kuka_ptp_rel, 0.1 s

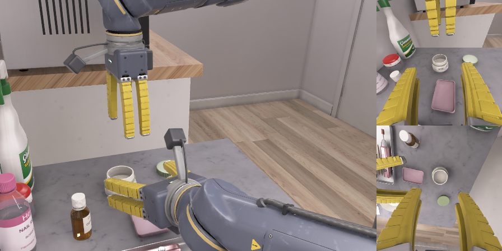R joints 74 -1 -82 61 107 -108 -115, 662 84 153, 0 0 -100, 51 -86 0, 77. L joints 26 45 -50 93 118 -23 118, 622 175 83, 56 -77 -31, -81 -59 0, 90. Camera 521 706 443, 3 -91 -42, -100 -5 3

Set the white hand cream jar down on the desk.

END
